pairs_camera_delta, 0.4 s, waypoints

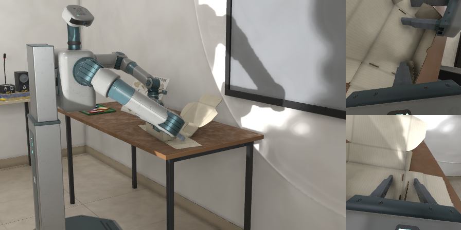R 34 118 2451, 72 52 47, 44 19 -88, 76. L -106 71 2594, 5 99 -14, -49 -10 -87, 0. Base. Camera 652, 0 -98 -21

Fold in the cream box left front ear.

R: position x=+0 y=+8 z=+1 rotation rx=-0.6 ry=-0.2 rz=+0.5 | L: position x=-6 y=-44 z=-7 rotation rx=-1.5 ry=-5.1 rz=-2.5 | base forward=+0 left=+0 turn_left=+0.0
